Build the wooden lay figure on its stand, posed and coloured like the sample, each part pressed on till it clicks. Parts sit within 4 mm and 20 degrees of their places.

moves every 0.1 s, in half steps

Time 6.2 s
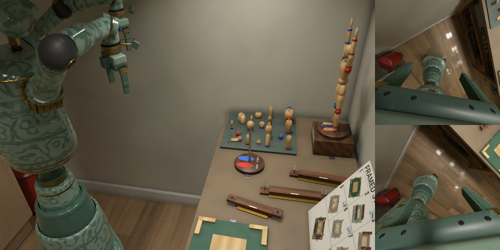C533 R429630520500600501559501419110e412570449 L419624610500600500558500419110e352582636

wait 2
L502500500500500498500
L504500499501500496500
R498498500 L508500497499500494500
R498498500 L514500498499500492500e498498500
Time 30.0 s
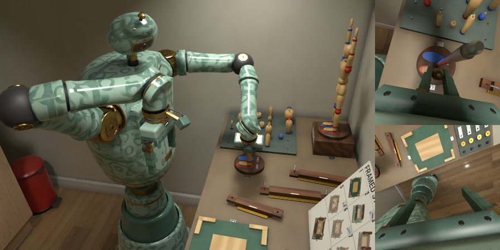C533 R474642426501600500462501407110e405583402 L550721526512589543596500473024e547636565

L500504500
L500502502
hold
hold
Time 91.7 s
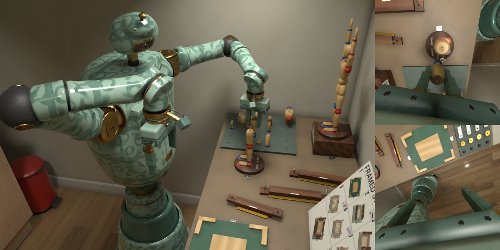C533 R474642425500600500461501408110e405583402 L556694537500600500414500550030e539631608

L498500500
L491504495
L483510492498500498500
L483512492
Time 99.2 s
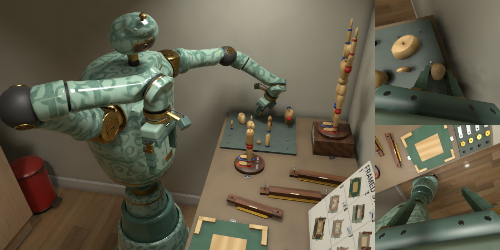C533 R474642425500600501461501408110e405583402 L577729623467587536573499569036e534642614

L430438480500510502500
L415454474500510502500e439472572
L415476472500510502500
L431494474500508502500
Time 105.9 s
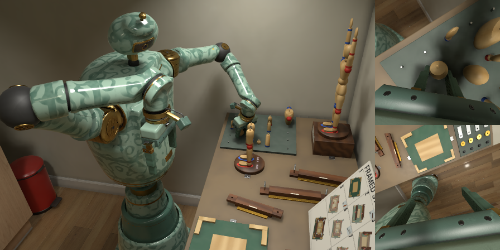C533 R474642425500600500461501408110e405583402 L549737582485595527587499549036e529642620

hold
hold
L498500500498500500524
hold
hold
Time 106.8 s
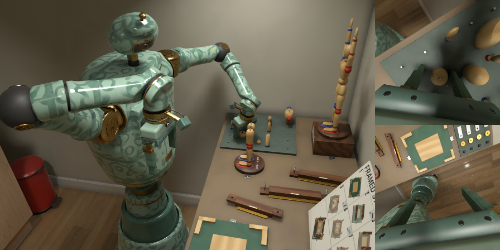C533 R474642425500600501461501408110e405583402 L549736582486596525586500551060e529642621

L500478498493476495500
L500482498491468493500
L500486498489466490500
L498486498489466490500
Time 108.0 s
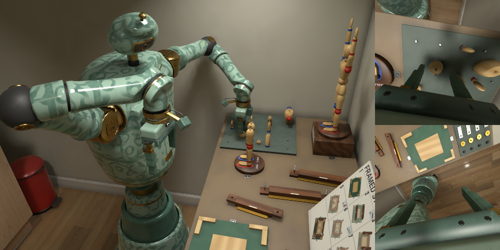C533 R474642425500600501461501408110e405583402 L550727582498600501533500594060e514639635

L502494502499486494500
L500498500498494498500
hold
hold
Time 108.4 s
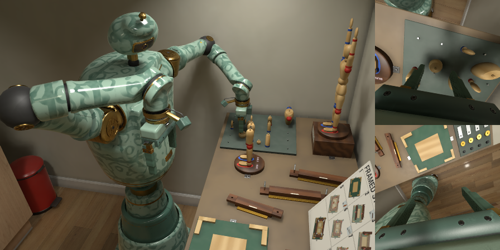C533 R474642425500600500461501408110e405583402 L550726582501600500527500596060e513638636

hold
hold
L501524496502500500493
L503546492
L503554492
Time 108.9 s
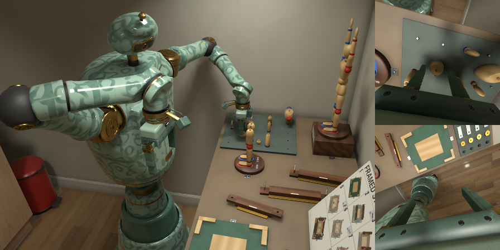C533 R474642425501600500461501408110e405583402 L551731581500600501527499596053e516640634

L503544496
L500526500
hold
hold
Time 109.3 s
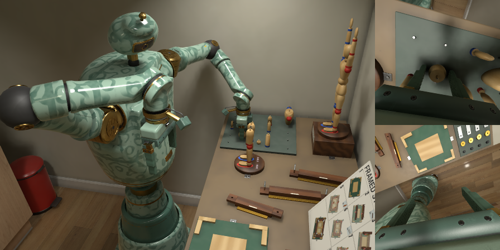C533 R474642425500600500461501408110e405583402 L551737581500600501527499596053e518642632

hold
L500500500500500500460
L498500500500500500460
L498500500500500500462
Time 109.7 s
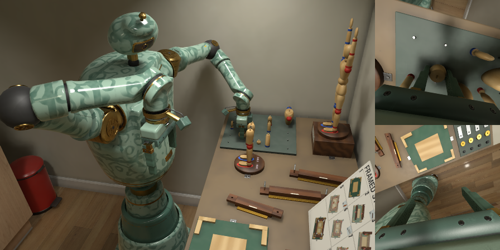C533 R474642425500600500461501408110e405583402 L551737581500600501527499596036e518642632

hold
L500486500500502502500
L500462500
L501446510500504500500
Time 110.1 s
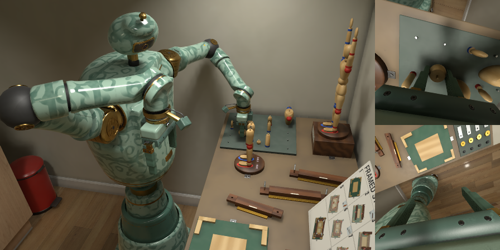C533 R474642425500600501461501408110e405583402 L551733581500600501528500596036e517641633

L500444530500506500500
L502446559500508500500
L505450583500508500500
L508464602500508500500
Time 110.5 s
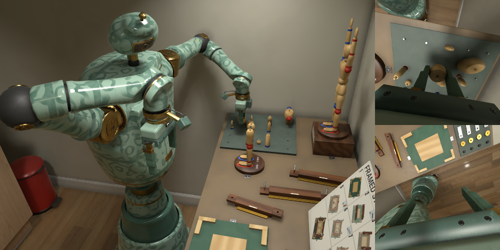C533 R474642425500600501461501408110e405583402 L552722594500600500533500594036e507636640

L513482611500510500500
L516498605500508500500
L516508589
Re502500500 L512508560e485504506
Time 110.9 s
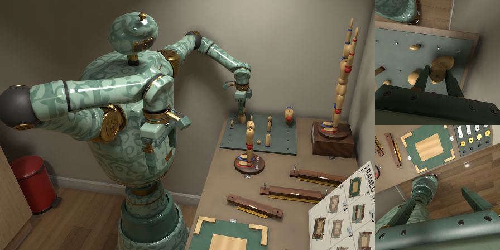C533 R474642425500600501461501408110e405583402 L555722614499600500537500593036e498634644

L506504529
hold
hold
hold
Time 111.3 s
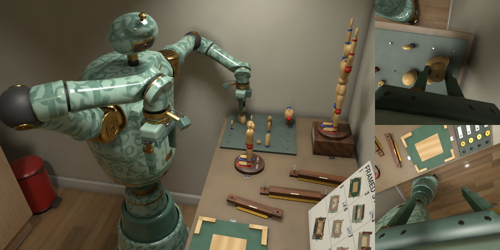C533 R474642425500600500461501408110e405583402 L555722616500600500537500593036e497634645

hold
hold
L498500498
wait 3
L500508500500500498500
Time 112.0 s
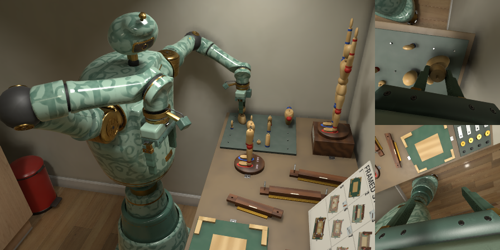C533 R474642425500600500461501408110e405583402 L555722616500600500537500593036e497634645

L502518502499500496500
L502522502
L500520500
L498518500
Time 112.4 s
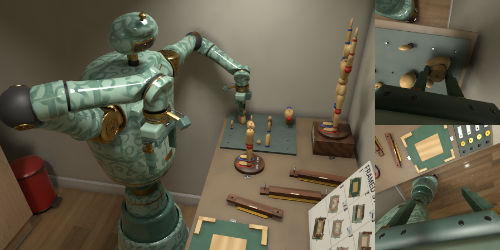C533 R474642425500600500461501408110e405583402 L556726616501600499537500593036e498635644

L500516500
L500514500
L500516500
L498516500
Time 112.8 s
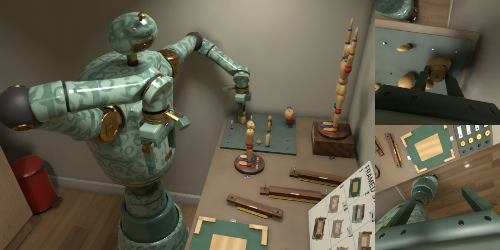C533 R474642425501600501461501408110e405583402 L556727616502600500537499593036e499635644

hold
hold
L498488500
L499458494
L500424474
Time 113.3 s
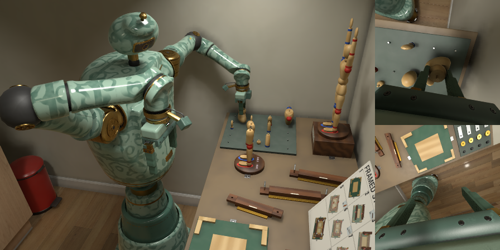C533 R474642426500600500461501408110e405583402 L556722615502600499537500593036e497634645

L497408451
L496410429
L498420415502500502500
L497430407
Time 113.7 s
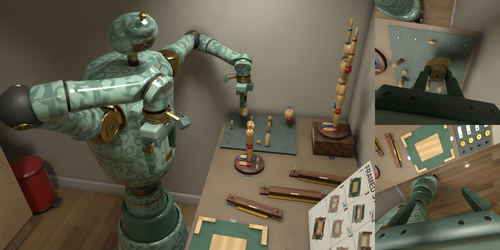C533 R474642425500600500461501408110e405583402 L555706603502600500537499593036e497633645

L495434402500502502500
L496436400500508502500
L496436400500516500500
L495436402500522500500
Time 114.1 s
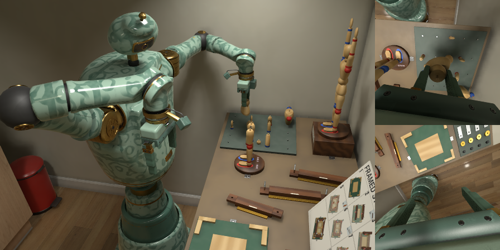C533 R474642425500600500461501408110e405583402 L554693583501600501542499591036e508633639

L495436402500524502500e571488453
L496438400500524502500e574482444
L498440401500524502500e573476437
L496446398500524502500
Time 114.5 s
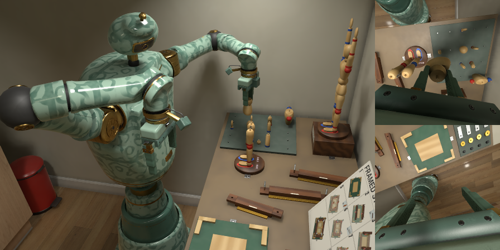C533 R474642425500600500461501408110e405583402 L553679560500600501559499581036e523630628

L496454395500524502500
L495468390500524502500
L495482390498520500500
L497498405498512500500
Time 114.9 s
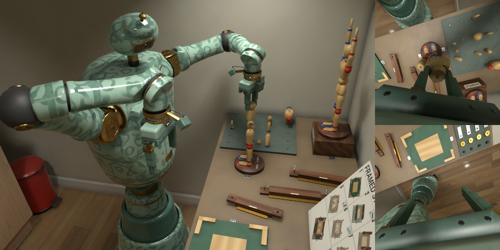C533 R474642425500600500461501408110e405583402 L552673537500600501571499571036e537626610

L498510425
L500510460
L498504486
hold
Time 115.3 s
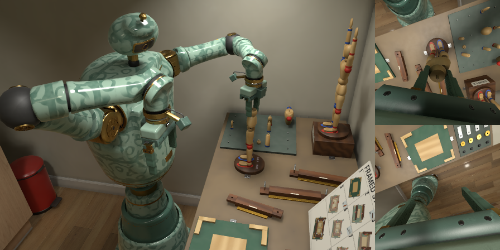C533 R474642425500600500461501408110e405583402 L552674530500600501571500570036e541626601

hold
L500500502
hold
L500500502
L500500502
L500500502
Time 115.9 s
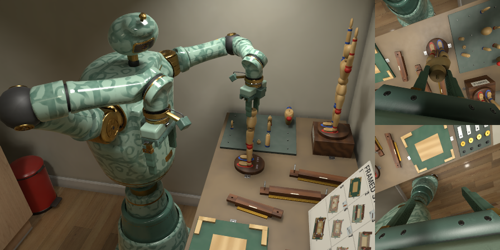C533 R474642425500600501461501408110e405583402 L552675530500600501571500570036e541626601

hold
hold
L496508501498500498500
L494518503497500495500
L496520501
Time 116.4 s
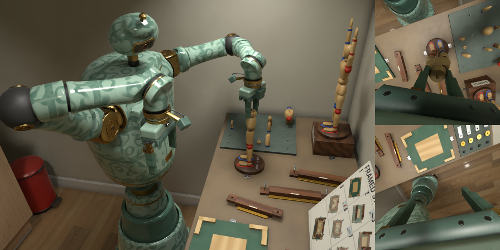C533 R474642425500600501461501408110e405583402 L551677530501600500571499570036e541628602

L498518502
L500516500
L500516500
L498514502
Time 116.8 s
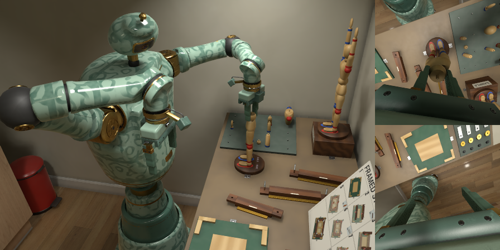C533 R474642425501600501461501408110e405583402 L551680530502600499571499570036e541629603

L498516502
L500510502500500500500
L500504502
hold
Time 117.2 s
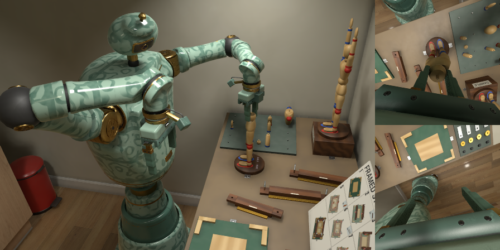C533 R474642425500600501461501408110e405583402 L551680530502600499571499570036e541629603

hold
L500502502
hold
R500500498500500498500 L500500500
hold
